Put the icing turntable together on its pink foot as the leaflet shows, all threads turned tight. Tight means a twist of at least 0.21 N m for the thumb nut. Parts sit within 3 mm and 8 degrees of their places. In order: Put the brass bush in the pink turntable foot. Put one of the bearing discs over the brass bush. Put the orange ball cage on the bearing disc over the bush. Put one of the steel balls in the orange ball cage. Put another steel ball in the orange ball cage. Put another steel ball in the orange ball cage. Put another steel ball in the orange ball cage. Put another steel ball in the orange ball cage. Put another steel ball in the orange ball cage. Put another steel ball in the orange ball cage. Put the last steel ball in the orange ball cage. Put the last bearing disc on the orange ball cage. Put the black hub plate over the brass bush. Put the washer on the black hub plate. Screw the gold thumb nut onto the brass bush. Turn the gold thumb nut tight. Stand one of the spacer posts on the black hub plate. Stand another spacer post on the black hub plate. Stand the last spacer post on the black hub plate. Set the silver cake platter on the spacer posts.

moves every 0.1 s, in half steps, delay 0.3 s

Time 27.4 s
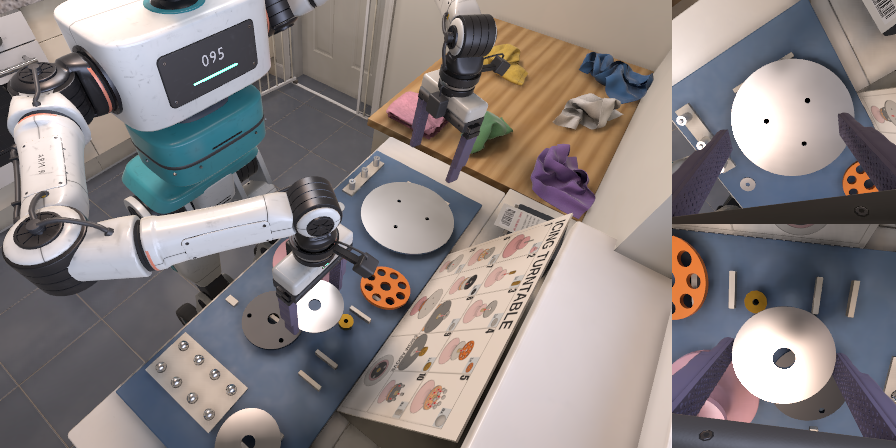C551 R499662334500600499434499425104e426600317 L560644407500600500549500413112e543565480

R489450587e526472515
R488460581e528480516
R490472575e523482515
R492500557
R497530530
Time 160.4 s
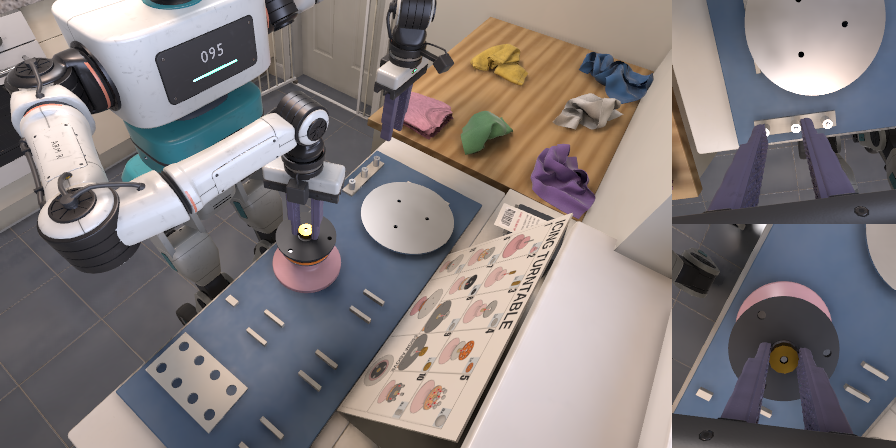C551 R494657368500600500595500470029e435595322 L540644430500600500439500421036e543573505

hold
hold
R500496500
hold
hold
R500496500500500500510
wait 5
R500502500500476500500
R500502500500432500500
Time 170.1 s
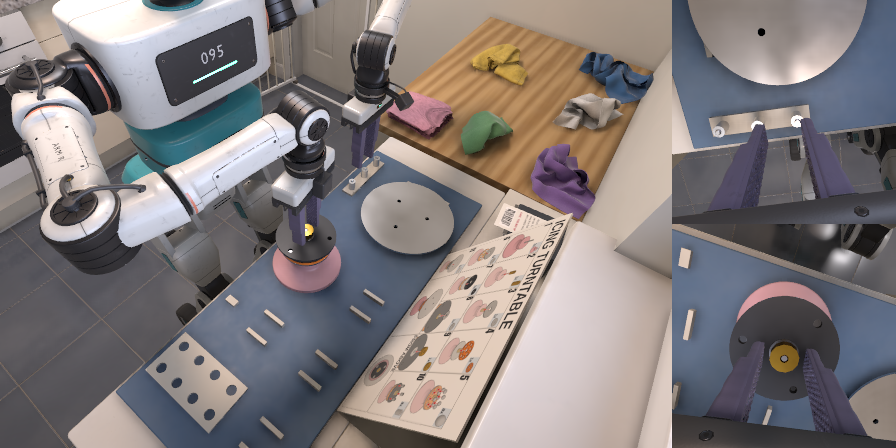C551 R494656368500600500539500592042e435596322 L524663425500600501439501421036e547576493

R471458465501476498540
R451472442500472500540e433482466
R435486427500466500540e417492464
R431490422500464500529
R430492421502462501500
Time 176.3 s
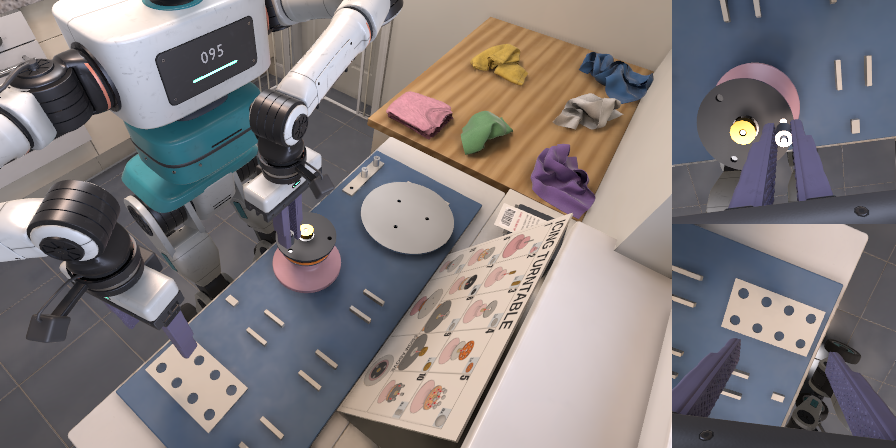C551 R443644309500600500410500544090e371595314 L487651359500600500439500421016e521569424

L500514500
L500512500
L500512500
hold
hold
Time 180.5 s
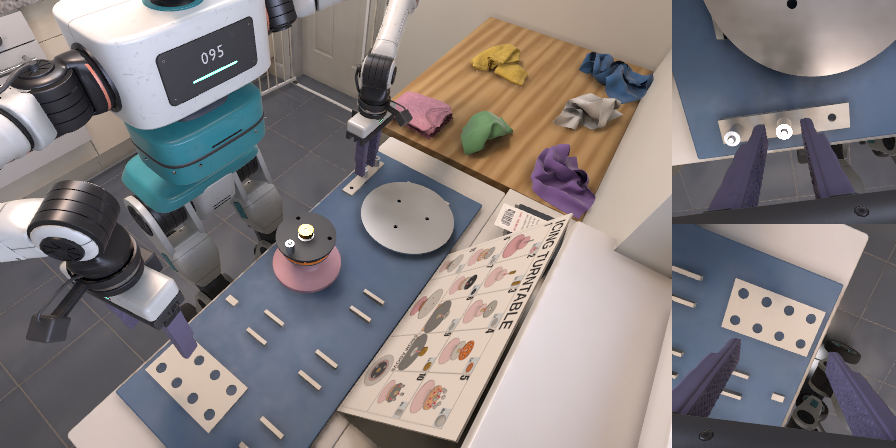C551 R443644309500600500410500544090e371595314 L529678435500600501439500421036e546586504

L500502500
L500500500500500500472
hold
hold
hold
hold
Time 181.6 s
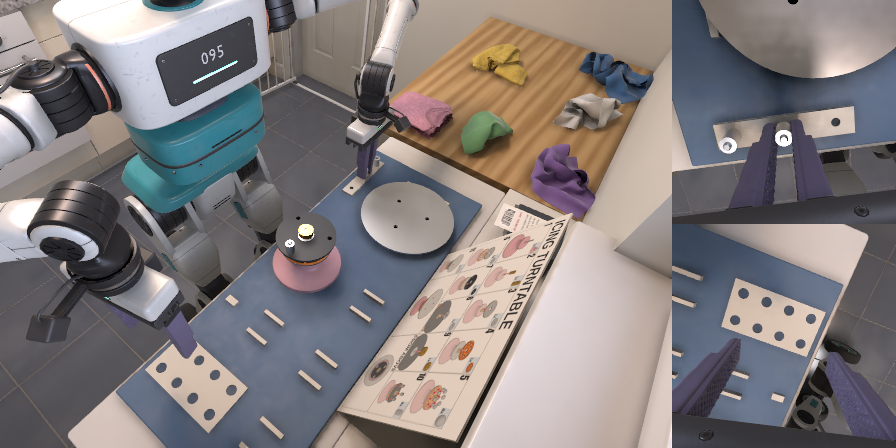C551 R443644309500600500410500544090e371595314 L529681435500600501439500421016e547588503

L475446428
L469456408e512460399
L467464404e505464395
L466468403e498472398
L467468402e491478403
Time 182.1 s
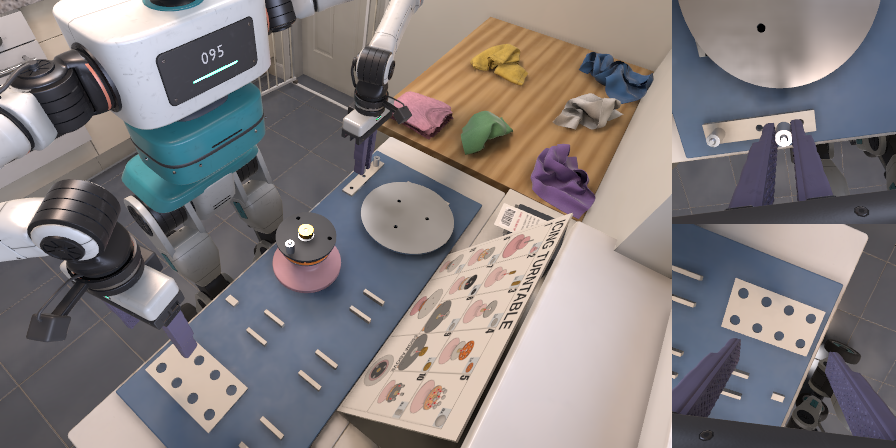C551 R443644309500600500410500544090e371595314 L525667423500600501439501421016e548582495

L469468403e483482404
L469468403e478484410
L467468402e471486410
L467468402e466488413
L469468406
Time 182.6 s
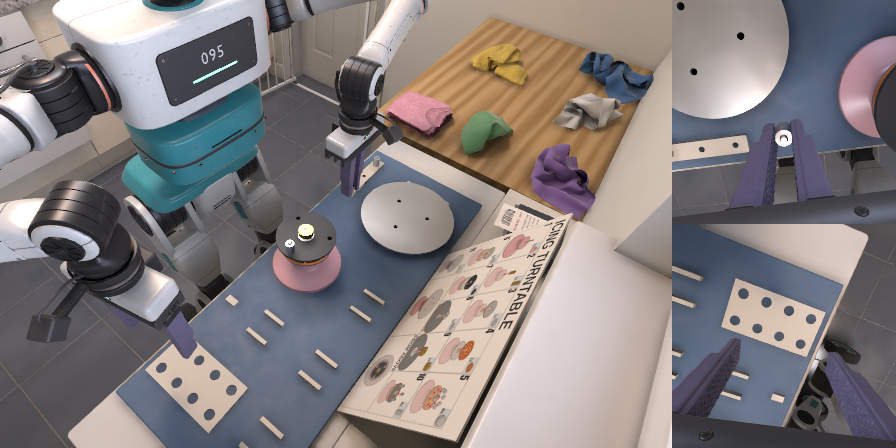C551 R443644309500600500410500544090e371595314 L516658397500600501439501421016e546574466

L470470411
L476476429
L483484449
L491492473
hold
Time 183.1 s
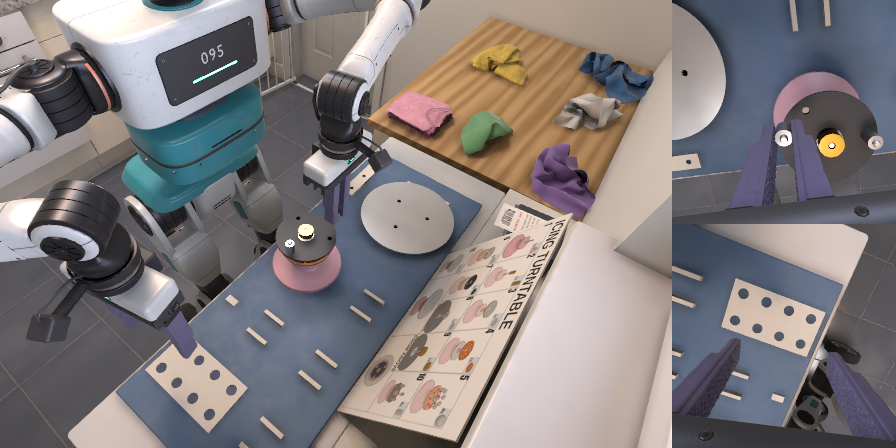C551 R443644309500600500410500544090e371595314 L507650372500600501439501421016e536572442

hold
hold
hold
hold
L502516501
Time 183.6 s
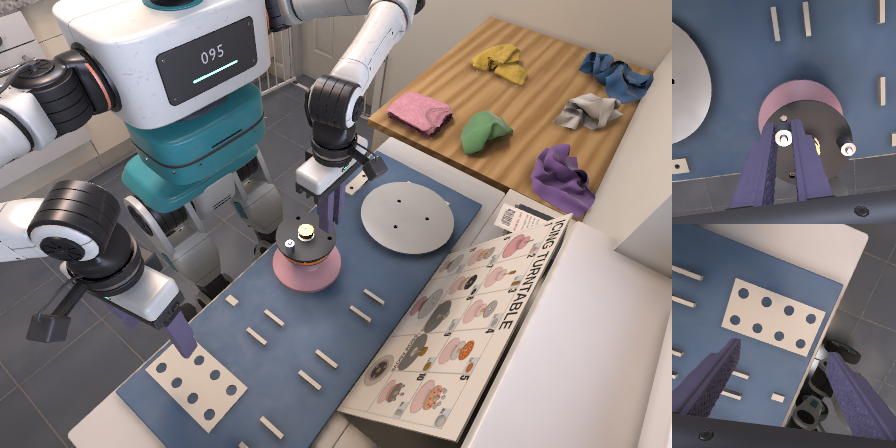C551 R443644309500600500410500544090e371595314 L506648367500600500439500421016e533572436

L502532501
L500532500
L500524500
L500518500
L500514500
L500512500
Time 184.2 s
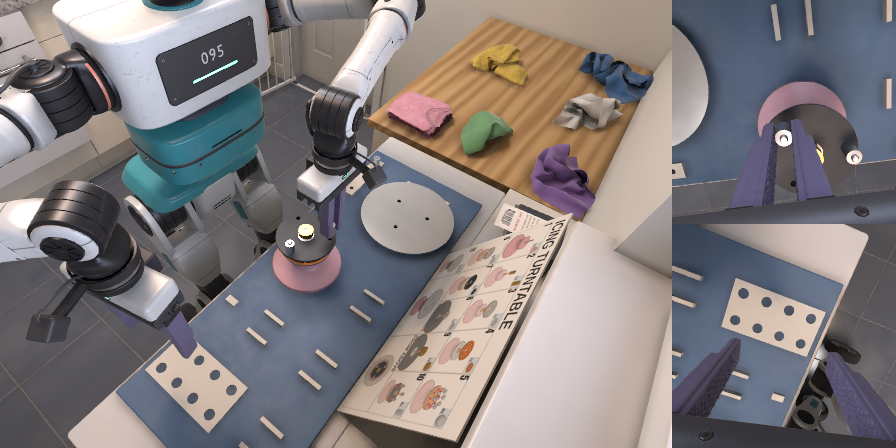C551 R443644309500600500410500544090e371595314 L506653367500600501439500421016e533574435

L500512500
L500508500
hold
hold
L500502500500500500514
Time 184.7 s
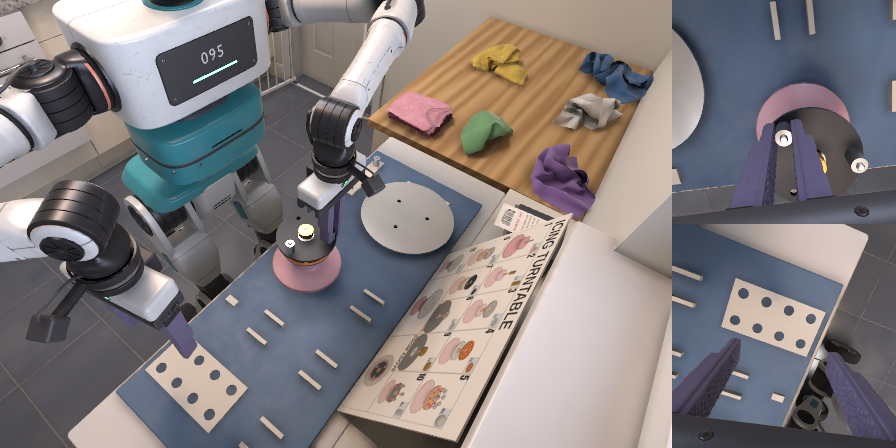C551 R443644309500600500410500544090e371595314 L506657367500600501439500421016e534576435

hold
hold
hold
hold
hold
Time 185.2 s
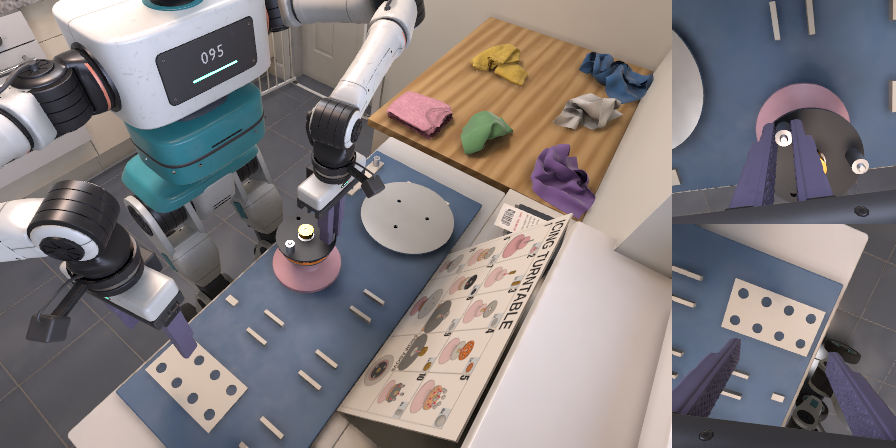C551 R443644309500600500410500544090e371595314 L506657367500600500439500421016e534576435

L500482500
L500452500e494470508
L504426508500500500506
L509414524
L518436549500500500500
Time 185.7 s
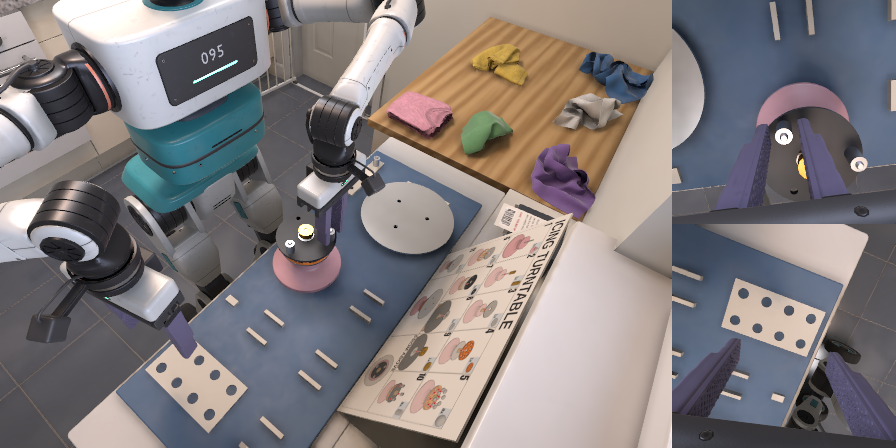C551 R443644309500600500410500544090e371595314 L506655367500600500439500421030e534576435

L530482576
L538520592
L540534596e541510592
L537538596e533512591
L537538596e529518593
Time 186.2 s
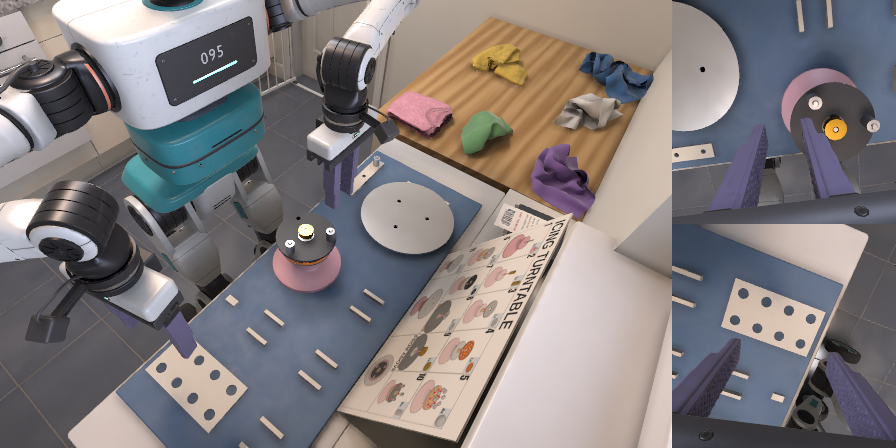C551 R443644309500600500410500544090e371595314 L511641380500600500439500421036e537567447

L538538595e524524594
L538538595e517528596
L537538596e509530600
L537538596e501530604
L538536595
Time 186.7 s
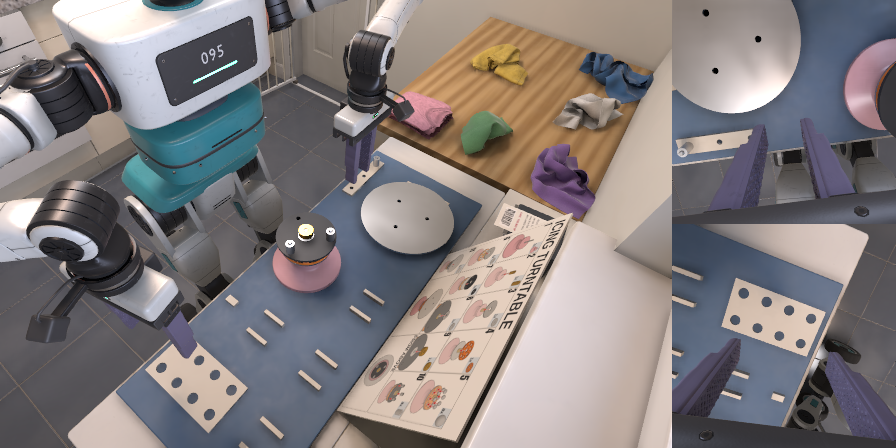C551 R443644309500600500410500544090e371595314 L521651406500600499439500421036e547572473

L538536595
L537538594
L536540591
L530540573
L517542546
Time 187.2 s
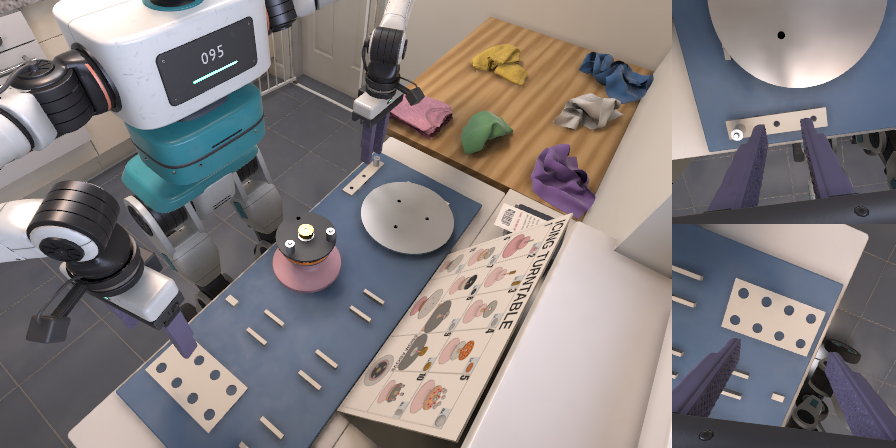C551 R443644309500600500410500544090e371595314 L531662432500600499439499421036e546582502

L509532522
L504516508
hold
hold
hold
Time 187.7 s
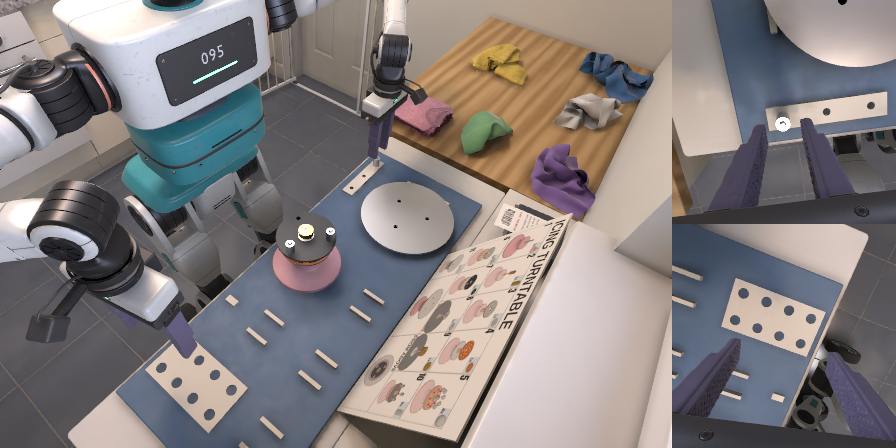C551 R443644309500600500410500544090e371595314 L537671446500600500439500421036e539591520

L501518498
L501536498
L501540498
L500534500e505500491
L499522502
L500510500
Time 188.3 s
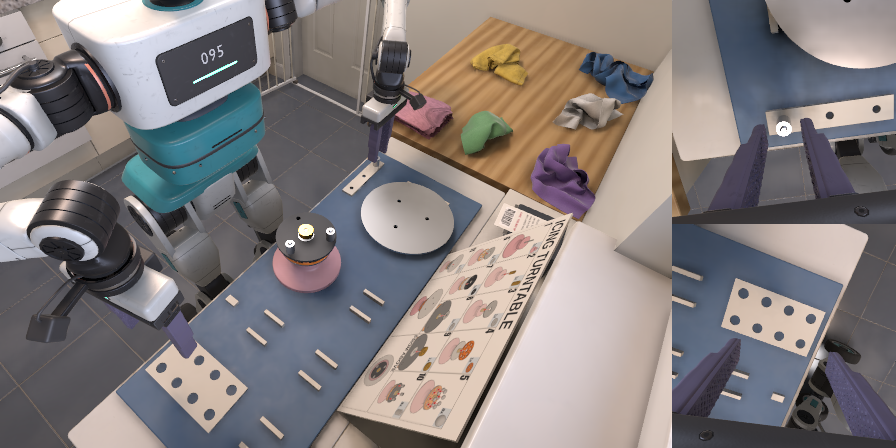C551 R443644309500600500410500544090e371595314 L537676446500600500439500421036e540592519

hold
hold
L500500500500500500472
hold
hold
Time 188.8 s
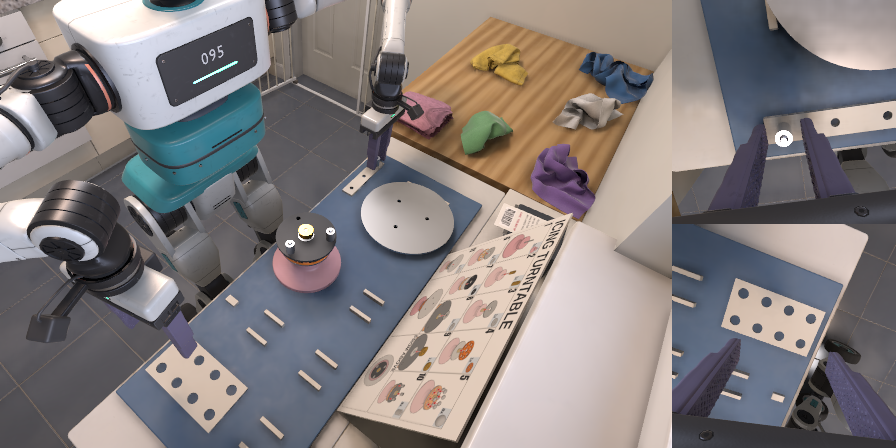C551 R443644309500600500410500544090e371595314 L537681446500600500439500421036e541592518

hold
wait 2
L500494500
L500468500
L496440495
L481430475
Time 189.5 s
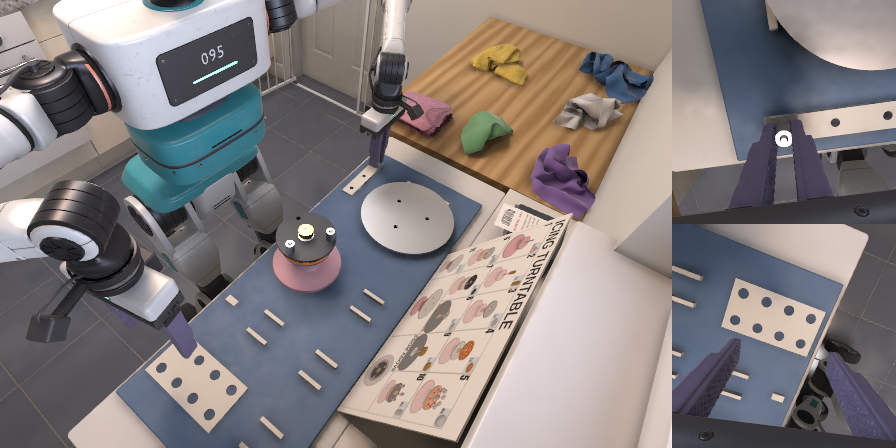C551 R443644309500600500410500544090e371595314 L537681446500600500439500421016e541592518

L465434450
L451450429
L444468419e532454399
L439476415e526454391
L437476414e516460391
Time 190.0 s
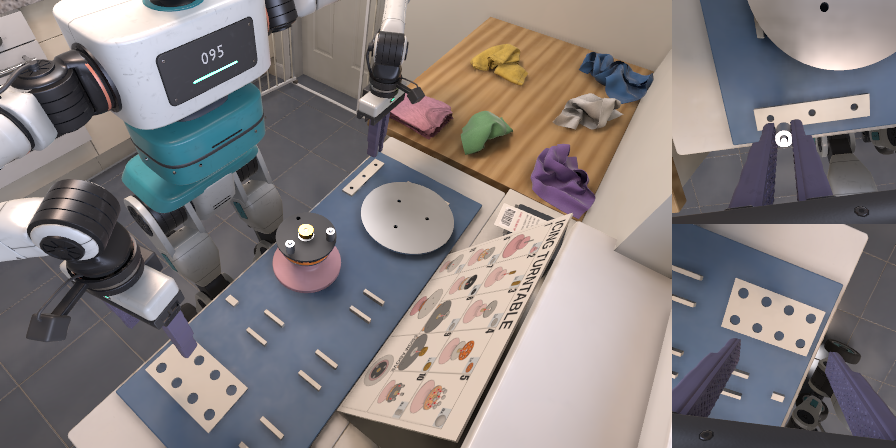C551 R443644310500600500410500544090e371595314 L533667440500600500439500421016e542588514

L437476414e507468392
L440476414e497470392
L439476413e489474393
L439476413e481476397
L439476415
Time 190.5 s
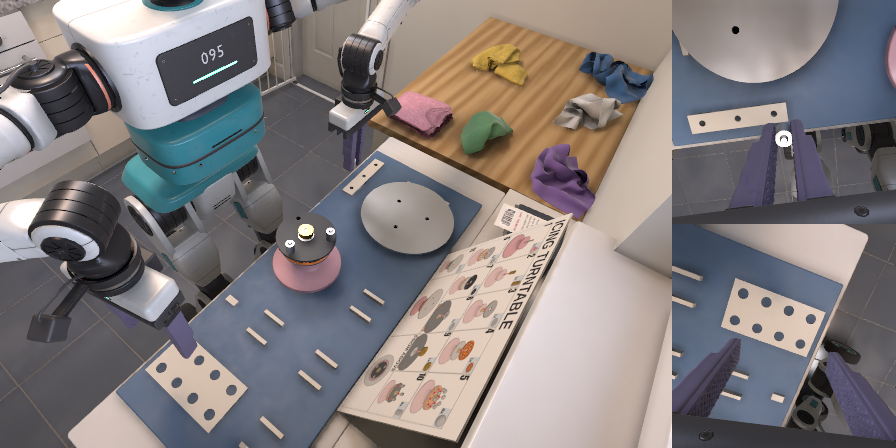C551 R443644309499600500410500544090e371595314 L517659418501600501439501421016e548576483

L439474415
L441476417
L445478420
L455484437e463490439
L468488456
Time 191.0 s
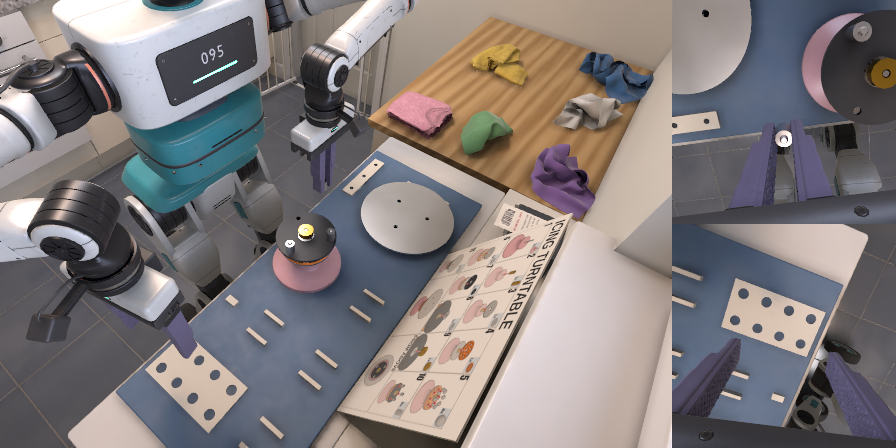C551 R443644309500600500410500544090e371595314 L500652394500600501439501421016e542570454

L484492478
hold
hold
hold
L501518498
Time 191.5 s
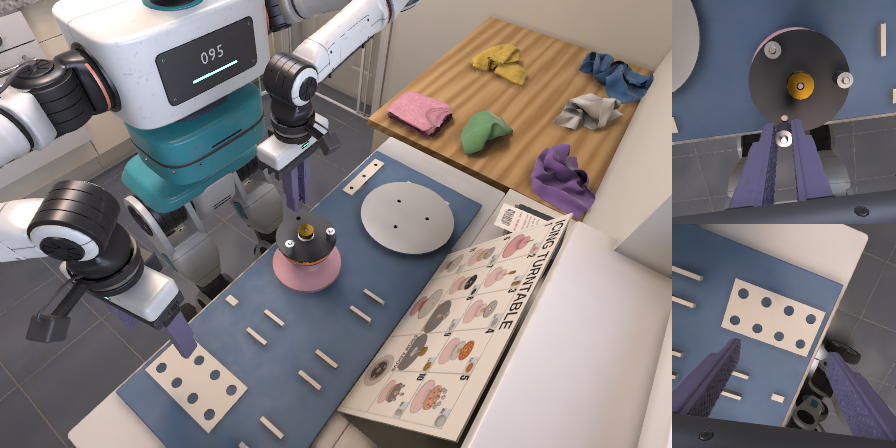C551 R443644309500600500410500544090e371595314 L490648379500600501439501421016e533568439

L500534500
L500534500
L500522500
L500516500
L502514501
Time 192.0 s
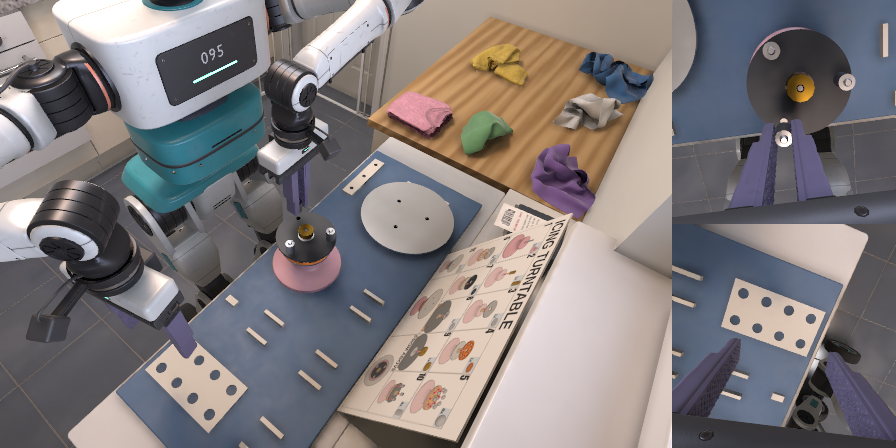C551 R443644309500600500410500544090e371595314 L490652379500600501439500421016e534570438

L500514500
L500512500
hold
L500502500
hold
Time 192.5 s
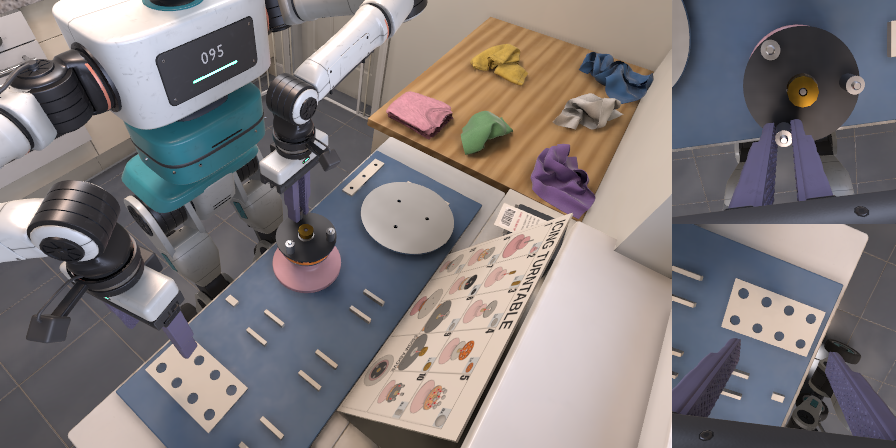C551 R443644309500600500410500544090e371595314 L490656379500600500439500421016e534572437

hold
L500502500500500500514
hold
hold
hold
hold
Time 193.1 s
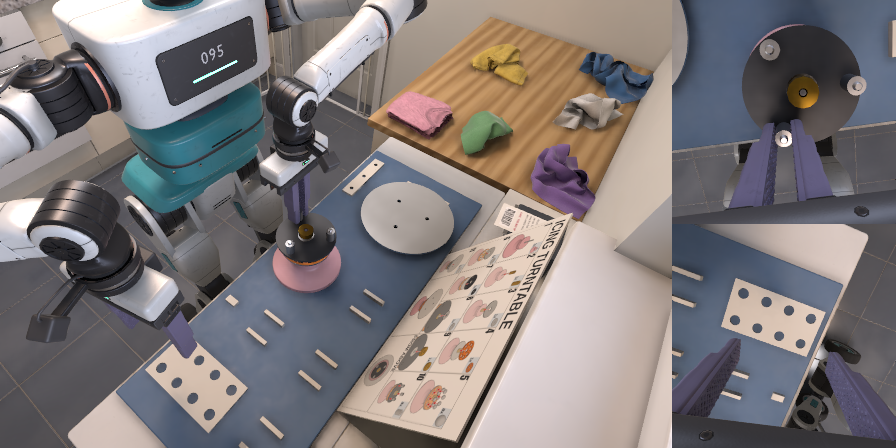C551 R443644309500600500410500544090e371595314 L490657379500600500439500421016e534573437

hold
L502482501
L506452502
R508488506 L518440509500494500540
R521468519501502498500 L538454519500482503540e516476542
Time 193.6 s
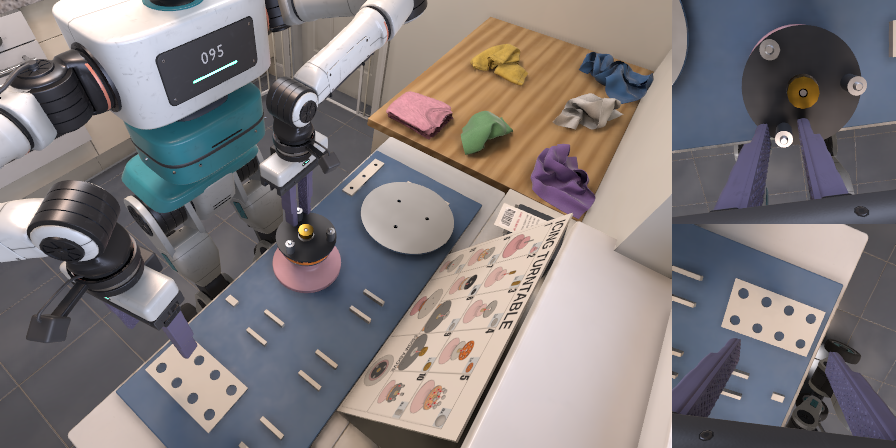C551 R443644309500600500410500544090e371595314 L490657379500600500439500421030e534573437

R543470536501506498500 L556478528499472504540
R565490553502510497500 L570502534499466504540
R580508564504510498500 L578518537502464504540
R583514569504510498500 L579524538502464504531
R583516569505512496500 L579524538500464503500
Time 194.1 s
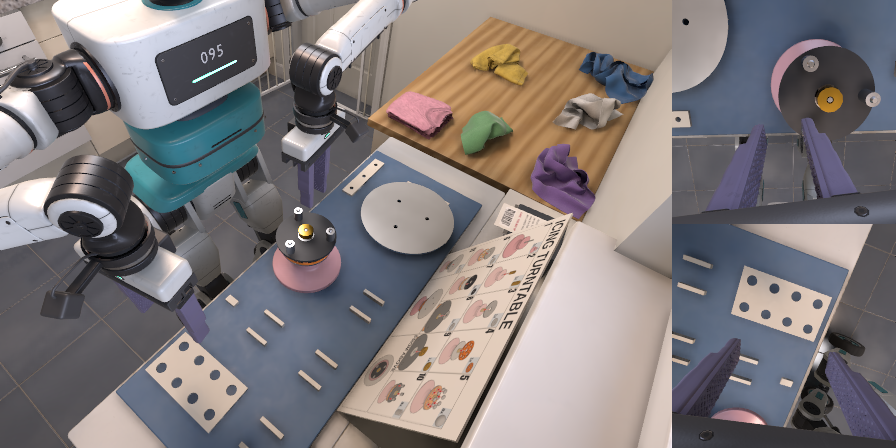C551 R450639315501600501411500546090e376593313 L499647384498600499452498413048e538568447

R582516568504512495500e578498500 L578524540499464504500e522516567
R582516568504510495500e582496505 L579522538499464504500e517516563
R583514569504510495500 L579522538500462503500e514516561
R583514569504512495500 L579524538502462504500e510516556
R582514568504512495500 L579524538501464506500
